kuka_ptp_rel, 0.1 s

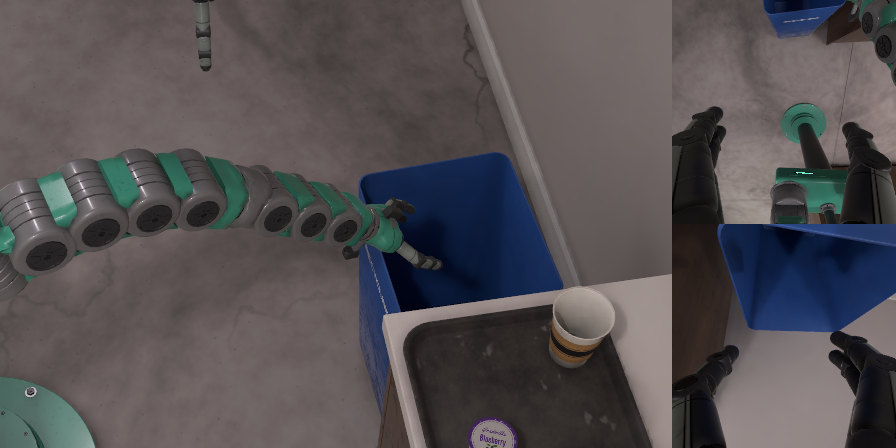R joints -16 24 -3 14 -8 2 -79, 922 99 751, 69 24 -68, -33 94 0, 101, tips 0 -60 146, 12 58 147, -12 59 147. L joints 2 6 2 17 -5 31 86, 572 265 1123, 0 0 -100, 0 -100 0, 126, tips 0 75 145, 12 -74 147, -12 -74 147. Camera 626 -1018 2362, 8 58 -81, 100 -9 3

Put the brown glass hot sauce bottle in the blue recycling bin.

END
